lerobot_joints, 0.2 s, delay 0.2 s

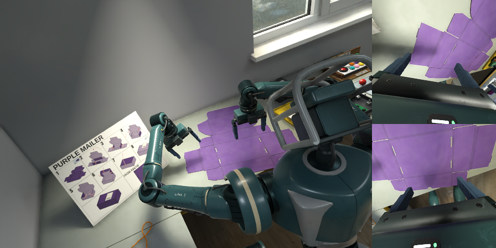R joints 98 6 -79 87 -83 103 -97, 414 43 954, 0 0 -100, 0 -100 0, 110. L joints 67 56 -50 84 -82 99 -148, 498 307 892, -1 -42 -91, 9 -90 42, 110. Torso joints 274. Base. Camera -367 358 1698, 79 -6 -61, -22 -96 -19
{"right_j1.pos": 97.8, "right_j2.pos": 6.4, "right_j3.pos": -78.6, "right_j4.pos": 87.4, "right_j5.pos": -82.7, "right_j6.pos": 102.5, "right_j7.pos": -97.4, "right_grip.pos": 100, "left_j1.pos": 67.3, "left_j2.pos": 56.2, "left_j3.pos": -50.0, "left_j4.pos": 83.8, "left_j5.pos": -81.5, "left_j6.pos": 99.3, "left_j7.pos": -148.4, "left_grip.pos": 100, "t1.pos": 273.6, "forward.pos": 0.0, "left.pos": 0.0, "turn_left.pos": 0.0}

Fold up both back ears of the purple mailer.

{"right_j1.pos": 97.8, "right_j2.pos": 6.4, "right_j3.pos": -78.6, "right_j4.pos": 87.4, "right_j5.pos": -82.7, "right_j6.pos": 102.5, "right_j7.pos": -97.4, "right_grip.pos": 100, "left_j1.pos": 82.8, "left_j2.pos": 42.6, "left_j3.pos": -67.4, "left_j4.pos": 71.9, "left_j5.pos": -87.7, "left_j6.pos": 100.8, "left_j7.pos": -151.9, "left_grip.pos": 100, "t1.pos": 273.5, "forward.pos": -0.1, "left.pos": 0.0, "turn_left.pos": 0.0}
